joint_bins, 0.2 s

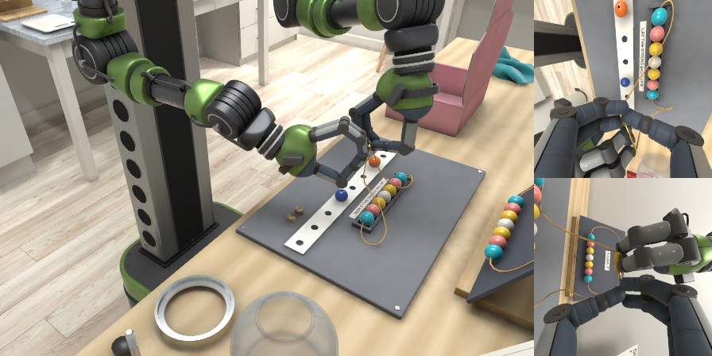R joints 1 -15 108 22 -41 -40, 582 -146 144, 91 41 10, -16 12 98, 0, tips 0 -6 129, 12 5 130, -12 5 130. L joints -31 34 76 -1 -86 -154, 568 -109 132, -34 -11 -93, 94 -15 -32, 0, tips 0 7 129, 12 -3 128, -12 -9 131. Torso joints 648. Base. Camera 805 -717 523, -49 65 -59, 80 60 0

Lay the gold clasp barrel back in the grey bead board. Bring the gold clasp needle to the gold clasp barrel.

127 128 128 127 129 130 0 128 128 128 128 128 128 128 128 128 128 128 128 128 128 128 0 128 128 128 128 128 128 128 128 128 128 128 128 128
